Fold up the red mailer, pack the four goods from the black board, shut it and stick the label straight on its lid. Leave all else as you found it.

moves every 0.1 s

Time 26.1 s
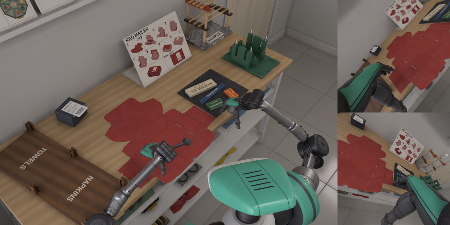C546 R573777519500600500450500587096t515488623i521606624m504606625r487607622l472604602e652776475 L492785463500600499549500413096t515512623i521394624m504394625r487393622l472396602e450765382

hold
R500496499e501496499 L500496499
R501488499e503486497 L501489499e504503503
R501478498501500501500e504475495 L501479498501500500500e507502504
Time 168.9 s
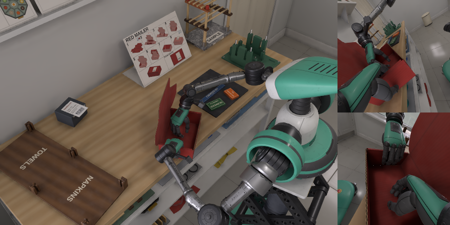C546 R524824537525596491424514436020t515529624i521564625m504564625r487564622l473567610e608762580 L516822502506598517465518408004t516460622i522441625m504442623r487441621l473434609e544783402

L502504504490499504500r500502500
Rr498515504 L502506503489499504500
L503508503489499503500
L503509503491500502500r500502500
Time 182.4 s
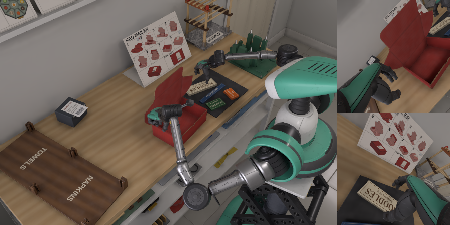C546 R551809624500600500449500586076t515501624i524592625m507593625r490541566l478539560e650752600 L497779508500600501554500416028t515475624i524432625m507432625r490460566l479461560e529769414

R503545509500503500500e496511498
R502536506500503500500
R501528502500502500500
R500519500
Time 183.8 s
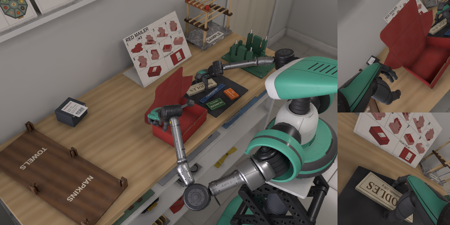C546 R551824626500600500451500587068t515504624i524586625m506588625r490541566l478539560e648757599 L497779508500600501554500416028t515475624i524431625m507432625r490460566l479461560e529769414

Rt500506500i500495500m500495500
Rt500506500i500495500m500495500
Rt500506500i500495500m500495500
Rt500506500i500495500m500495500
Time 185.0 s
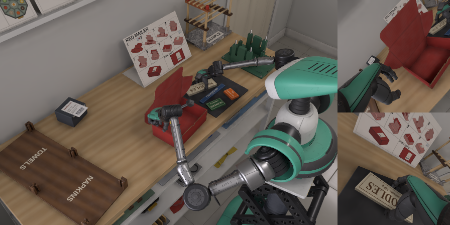C546 R551823626499600500452499587058t514508624i524580626m506581625r490541566l478539560e648757599 L497779508500600500554500416028t515475624i524431625m507432625r490460566l479461560e529769414

Ri499495500
hold
Ri500495500
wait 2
Rt501507500i499497499m500498500r500500499
Rt501514500i499494499m500495500r500500497l501500498
Rt501521499i499490499m500492499
Rt501521498i499490499m500492499r500500497l501501497
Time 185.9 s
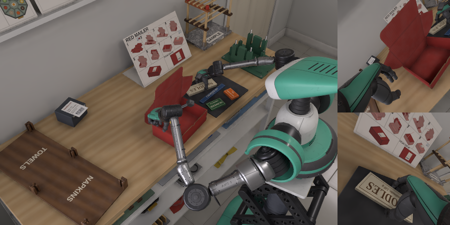C546 R551823626500600500452500587054t515510624i524579625m507579625r490541564l479539558e648757599 L497779508500600501554501416028t515475624i524432625m507432625r490460566l479461560e529769414

R500502501t501521497i499489498m499492498r500500497l501500497
R500492501t501521497i499488498m499492498
R501479500r500500497l500500498
R501460498500497500500r500500497l500500498
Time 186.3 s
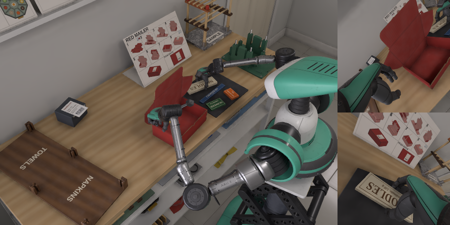C546 R552818626500600500451500587053t514511624i524579625m506579625r491540561l479539555e648756599 L497779509500600500554500416028t515475624i524431625m507432625r490460566l479461560e529769414

R504450492500494500500
R510453478500491500500r500501497l500501498e519481504
R516465465500490500500
R521479455500490500500
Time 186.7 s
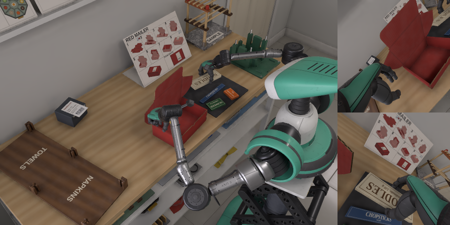C546 R556801616500600501441499580053t514511624i524579625m506579625r491541558l479540553e656750600 L497779508500600500554500416028t515475624i524432625m507432625r490460566l479461560e529769414

R521488450499490500500r499501498l500501498
R515494446499490499500
R506495445499490499500
R493497446499490500500
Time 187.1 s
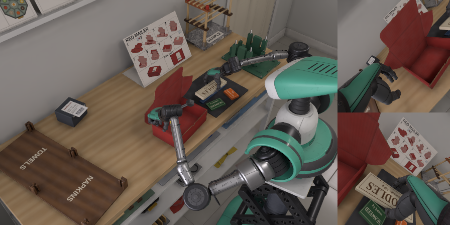C546 R561798594500600500430500571053t514511624i524579625m506579625r490542556l478541551e662749600 L497779508500600500554500416028t515475624i524431625m507432625r490460566l479461560e529769414

R481498448499490500500e471502500
R472500450500490499500e460503499
R467500453500491499500e455503497
R465501455499494500500
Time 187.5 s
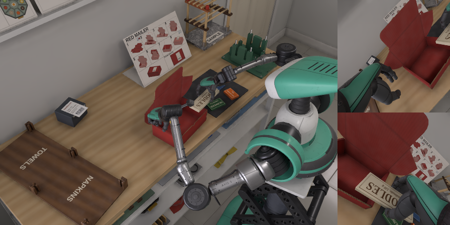C546 R549798574500600500421500561053t514511624i524579625m506579625r490542556l478541551e647750600 L497779508500600500554500416028t515475624i524432625m507432625r490460566l479461560e530768414

R464502456
R463503457
R463504458e448505479
R462505458e450503475
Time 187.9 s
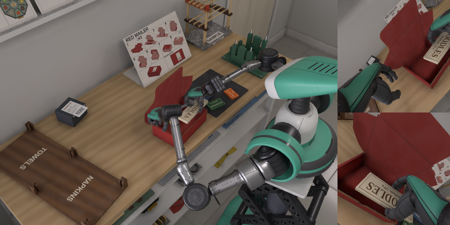C546 R534800556501600500421501561053t514511624i524579625m506579625r490542556l478541551e625753593 L497779508500600500554500416028t515475624i524432625m507432625r490460566l479461560e529769414

R464505461e455503474
R478503475
hold
R500498501
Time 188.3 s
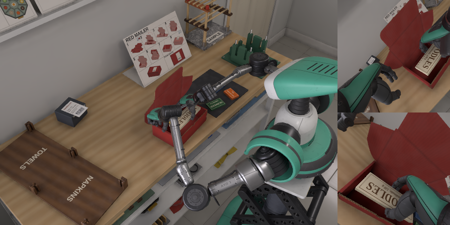C546 R525801547500600500420501561053t514511624i524579625m506579625r490542556l478541551e613754586 L497779508500600500554500416028t515475624i524432625m507432625r490460566l479461560e529769414

hold
R500502501
R497516503
R493530507
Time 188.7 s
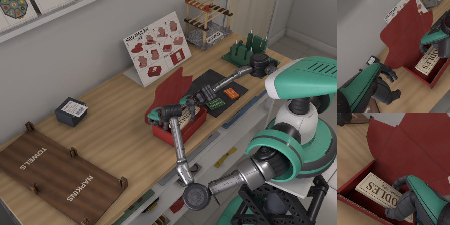C546 R525806548500600500420500561053t514511624i524579625m506579625r490542556l478541551e613755586 L497779508500600500554500416028t515475624i524432625m507432625r490460566l479461560e529769414

R492538508
R492537508
R493533506e499511495
R495528504
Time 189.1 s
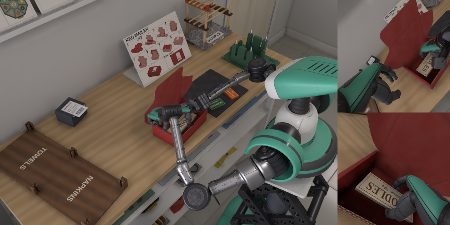C546 R521821551500600499420501561053t514511624i524579625m506579625r490542556l478541551e613762584 L497779508500600500554500416028t515475624i524431625m507432625r490460566l479461560e529769414

R497520502
R500515501501499500500t501516498i499491499m500494498r500501500
R500507500t500505500i500497500m500498500
R501503500500500500500t500499500i500501500m500501500r500499500
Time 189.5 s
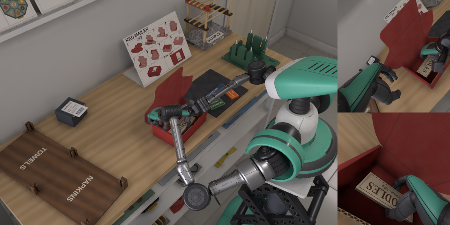C546 R521825552500600500420500560054t514510624i524579625m506579625r490542556l478541551e613764583 L497779508500600500554500416028t515475624i524432625m507432625r490460566l479461560e529769414

Rt500499500i500502500m500501500r500499500
Rt500498500i500502500m500502500
Rt500497500i500503500m500502500
Rt500494500i500508500m500507500r500500501l500499501
Rt501490500i500512500m500511500r500500504l501498503
Rt501490500i500512500m500512500r500499504l500498505
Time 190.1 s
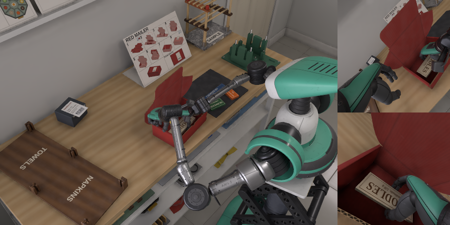C546 R521825552500600500420500560065t514507624i524587625m506586625r490541557l478540552e613764583 L497779508500600500554500416028t515475624i524432625m507432625r490460566l479461560e529769414

Rt501490500i500508500m500509500r500499507
R502499499t501496500i500498500m500505501l500500502
R503482498t500501500i500499500m500501501r500500505l501500504
R505462496t500511500i500496500m500494500r500500502l501500503
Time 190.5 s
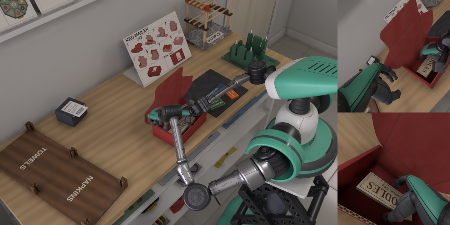C546 R521823551500600500420500560079t515499624i524591625m506593625r490540564l478539557e613763583 L497779508500600500554500416028t515475624i524431625m507432625r490460566l479461560e529769414

R509450493t500518500i499494500m500489499r500501498l501501500e502478509
R514451494t500501500i500498500m500499500r500500501l500500501e504477510
R523463507t500498500i500499500m500501500
R530476522500499500500r500500502
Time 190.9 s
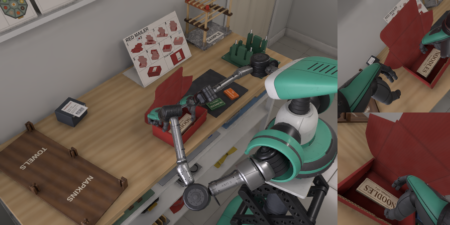C546 R527804550500600500420500560066t515507625i524588625m506588625r490540565l479539559e616755588 L497779508500600501554500416028t515475624i524431625m507432625r490460566l479461560e529769414

R535487534500495499500r500500501
R536493538500489499500
R536498539500484499500e560491522
R536499538500481500500e564489517
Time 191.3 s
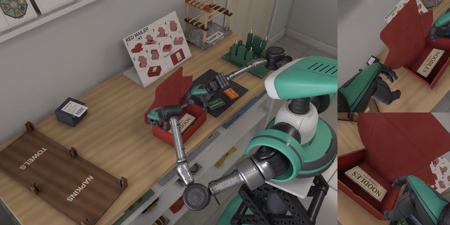C546 R542801565500600501412500548068t515506625i524588625m506588625r490540566l479539559e637752598 L497779508500600501554500416028t515475624i524432625m507432625r490460566l479461560e529769414

R536499537499480500500
R537500537499480499500
R538501536500480499500
R539502535500480500500
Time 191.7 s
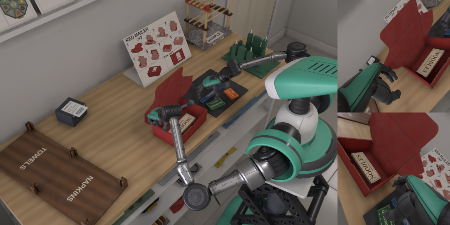C546 R557801580500600500402500521068t515506625i524588625m506588625r490540566l479539559e663749600 L497779508500600501554500416028t515475624i524431625m507432625r490460566l479461560e529769414

R539502535500480500500
R539502536500481500500
R538502535500480499500
R538503535500480499500
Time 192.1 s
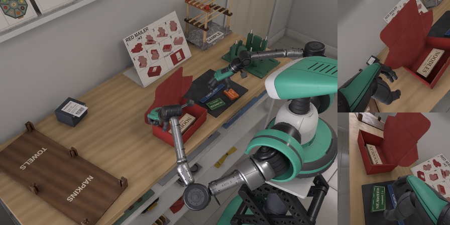C546 R573802595500600500400500493068t515506625i524588625m506588625r490540566l479539559e681745596 L497779508500600501554500416028t515475624i524431625m507432625r490460566l479461560e529769414

R539502535500480499500
R538502534500480499500
R531502527500479500500
R522501519500480500500
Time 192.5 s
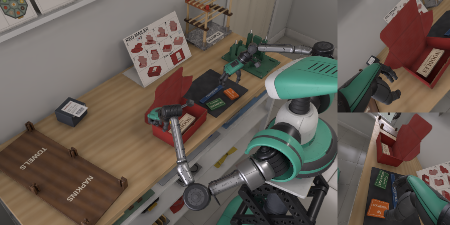C546 R588803608499600500406500465068t515506625i524588625m506588625r490540566l479539559e688743593 L497779508500600500554500416028t515475624i524431625m507432625r490460566l479461560e529769414

R512501510500488499500
R503501504500495499500
R500500500
hold
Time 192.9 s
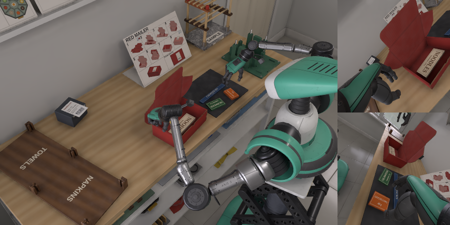C546 R591803611500600500411500454068t515506625i524588625m506588625r490540566l479539559e688744593 L497779508500600500554500416028t515475624i524431625m507432625r490460566l479461560e529769414

R500503499
R500521499500496500500
R501539498500492500500
R500543498500490500500
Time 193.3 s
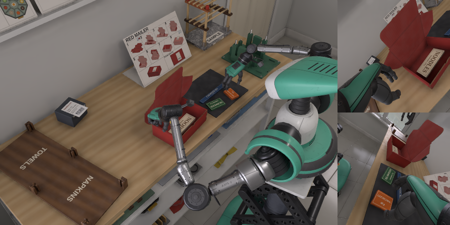C546 R591811611500600500414500450068t515506625i524588625m506588625r490540566l479539559e686745594 L497779508500600500554500416028t515475624i524432625m507432625r490460566l479461560e529769414

R500536499500492500500
R500527500500495500500
R501519500
R501510500
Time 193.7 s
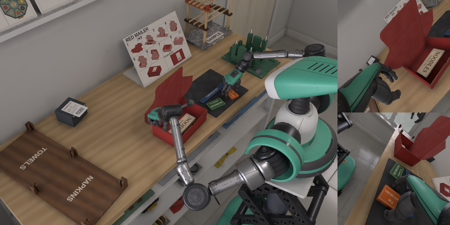C546 R591823610500600500418500443068t515506625i524588625m506588625r490540566l479539559e682749596 L497779508500600500554500416028t515475624i524431625m507432625r490460566l479461560e529769414

hold
Rt500505500i500495500m500495501
hold
Ri500495500
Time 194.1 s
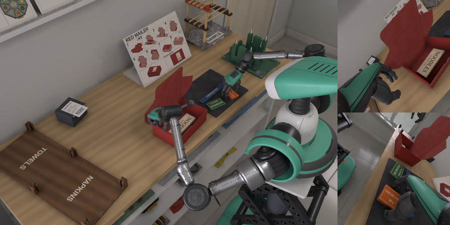C546 R591823610499600500418499443066t515506624i524587625m506587625r490540566l479539559e681749596 L497779508500600501554500416028t515475624i524431625m507432625r490460566l479461560e529769414

Rt500505500i500495500m500495500
Rt500505500i500495500
Ri500495500
Rt500505500i500495500m500495500
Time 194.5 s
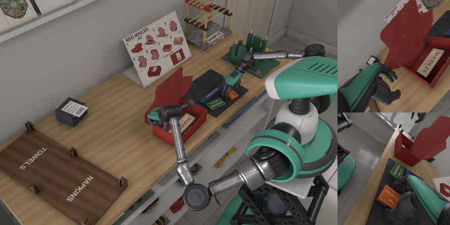C546 R591823610499600500418499443058t515509624i524582625m506583625r490540566l479539559e682749596 L497779508500600501554500416028t515475624i524431625m507432625r490460566l479461560e529769414

Rt500505500m500495500
Rt500505500i500495500
Rt500505500i500495500m500495500
Rm500495500
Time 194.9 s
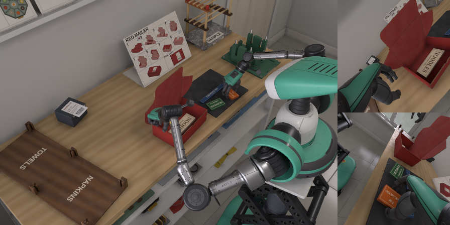C546 R591823610499600500418499443053t515511624i524581625m506578625r490540566l479539559e682749596 L497779508500600501554500416028t515475624i524431625m507432625r490460566l479461560e529769414

Rt500505500i500495500m500495500
Rt500505500i500499500m500495500
Rm500499500
Ri500498500m500499500
Rt501511499i499494500m500495499r500500498l500500498
Rt501518498i499490499m500492498r500500497l501500497
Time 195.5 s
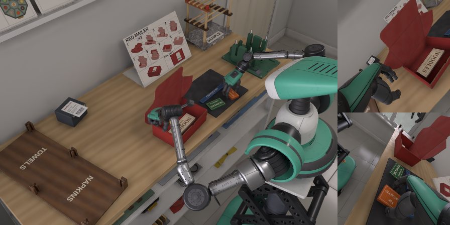C546 R591823610499600500418499443049t515514624i524580626m506575625r490540565l479539558e682749596 L497779508500600501554500416028t515475624i524432625m507432625r490460566l479461560e529769414

Rt501519497i499489499m500491498
R501499500t501519497i499489498m500489497r500500497l501501497
R501491500t501519497m500487497r500500497
R500478500500501500500i500492499l500500498
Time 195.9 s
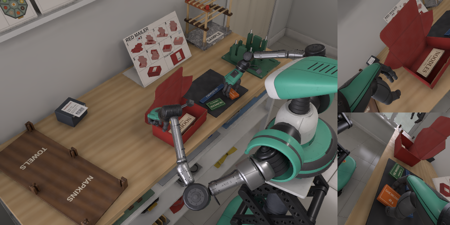C546 R591821610500600500418500443045t515515624i523576625m506574625r490540561l479540555e682748595 L497779508500600500554500416028t515475624i524432625m507432625r490460566l479461560e529769414

R500466500500502500500r500500497l500500498
R498460498500507500500
R493460494500514500500t500520496r500501497l500501498
R486466490500518500500
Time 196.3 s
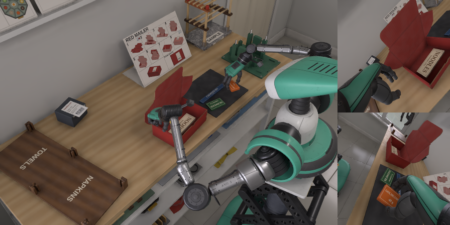C546 R590805609500600500411500455045t515515624i524576625m506574626r490541558l479540553e686745594 L497779508500600500554500416028t515475624i524432625m507432625r490460566l479461560e529769414

R477473485500519500500
R471482480500520500500r499501498l500501499
R468489476500520500500
R469494474500520500500e486500507
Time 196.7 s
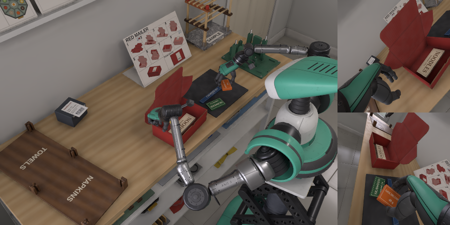C546 R578799600501600500402501481045t515515624i524576625m506574626r490542557l478541552e684745595 L497779508500600500554500416028t515475624i524431625m507432625r490460566l479461560e529769414

R469496473500520501500
R470496472500520501500r500502499l500501499
R471499470499520500500
R471499470500520500500
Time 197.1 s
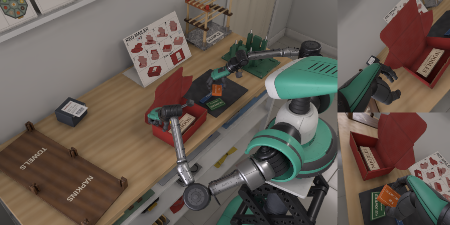C546 R565798589501600500401501510045t515515624i524576625m506574626r490543556l478542551e675745598 L497779508500600500554500416028t515475624i524432625m507432625r490460566l479461560e529769414

R471499471500520501500
R471499471500520501500
R471500471500520501500
R471500470500520500500e449504500
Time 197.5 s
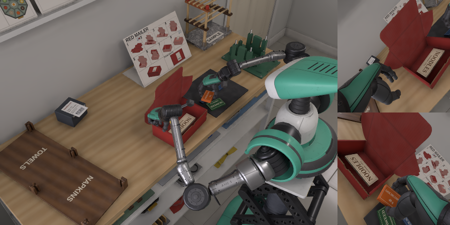C546 R553798577500600500407500538045t515515624i524576625m506574626r490543556l478542551e658749600 L497779508500600500554500416028t515475624i524431625m507432625r490460566l479461560e529769414

R471500470500520500500e446503496
R472500470500518500500e446504492
R473502469500514500500e450506489
R473502469500509500500e454505486
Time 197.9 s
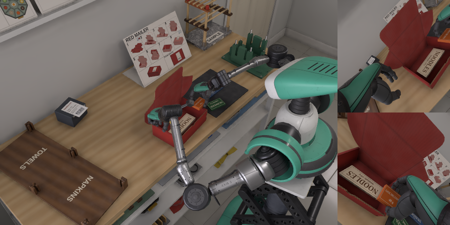C546 R541799564500600499419501558045t515515624i524576625m506574626r490543556l478542551e636751598 L497779508500600500554500416028t515475624i524431625m507432625r490460566l479461560e529769414

R473502469e458503484
R474502469
R474502469
R474502469
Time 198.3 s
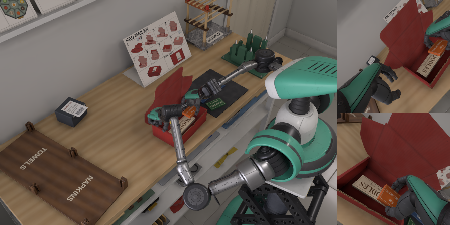C546 R530800551501600499420501560045t515515624i524576625m506574626r490543556l478542551e620752591 L497779508500600500554500416028t515475624i524431625m507432625r490460566l479461560e529769414

R473503469500500501500
R473503469e468501476
R474503469e469499474
R477512478
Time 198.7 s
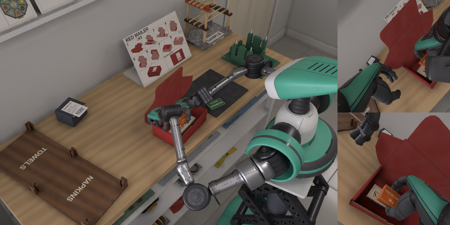C546 R519801539500600500420501560045t515515624i524576625m506574626r490543556l478542551e606753581 L497779508500600500554500416028t515475624i524432625m507432625r490460566l479461560e529769414

R483531494
R488542506
R491540509
R493531507
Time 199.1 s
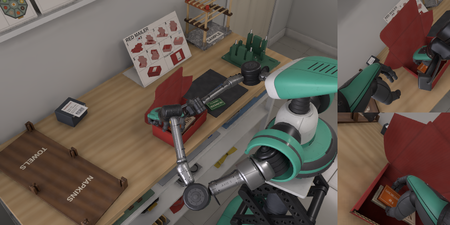C546 R513817540501600499420501560045t515515624i524576625m506574626r490543556l478542551e603759576 L497779508500600500554500416028t515475624i524432625m507432625r490460566l479461560e529769414

R496523504e499507497
R499515502t501510499i500497500m500493498
R500506501t501500500i500499500m500499500
Rt500499500i500501500m500502501
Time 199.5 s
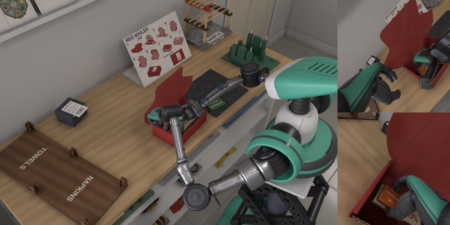C546 R512821541500600500420500560047t516513624i524576625m506574625r490543556l478542551e603761575 L497779508500600501554500416028t515475624i524432625m507432625r490460566l479461560e529769414

Rt500499500i500502500m500503501
Rt499499500i500503500m500504501
Rt499499500i500504500m500505501
Rt500493500i500509500m500514501r500498504l500498503
Rt500493500m500517500r500499503l500499503
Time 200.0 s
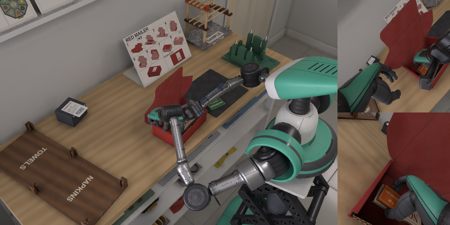C546 R512821541500600500420500560058t515508624i524583625m506580626r490542558l478541552e603761575 L497779508500600500554500416028t515475624i524431625m507432625r490460566l479461560e529769414

Rt500495500m500518500r500498507l500499503
Rt500500499m500504500r500500504l501499505
R503488498t500497500i500505500m500502500r500500504l501499503
R507469495t500496500i500506500m500501500r500500502l500500503
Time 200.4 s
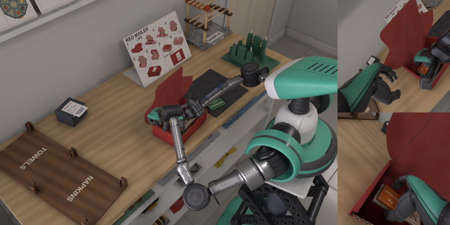C546 R513819540500600499420500560070t515505624i524588625m506591625r490542563l478540557e603761575 L497779508500600500554500416028t515475624i524431625m507432625r490460566l479461560e529769414

R512456495501500500500r500500502l500500502
R518454498m500501500e506480512
R524464508r500500502e515483519
R530479524500502499500r500499501e527490526
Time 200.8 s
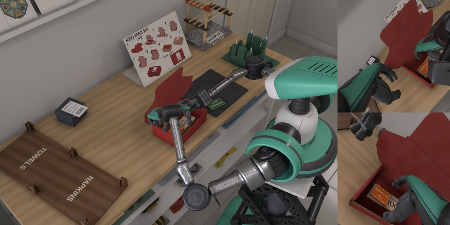C546 R521803541499600500420499560076t515501624i524592625m506592625r490541565l478540558e606754581 L497779508500600501554500416028t515475624i524431625m507432625r490460566l479461560e529769414

R534491536499504499500r500499501l501499501e534495528
R535496541499506499500e538496527
R535498542500508500500e539497524
R535499541500509499500e540498521
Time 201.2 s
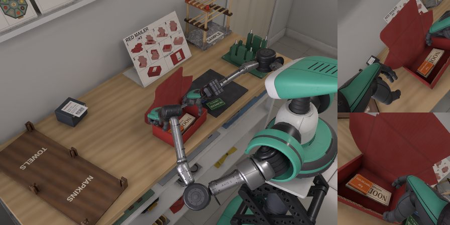C546 R536801558499600500426499567076t515501624i524592625m506592625r490541566l479539559e622752592 L497779508500600500554500416028t515475624i524432625m507432625r490460566l479461560e530769414

R535499540500509499500e540497518
R535500539500508499500
R537501539500508500500
R538502537500509500500
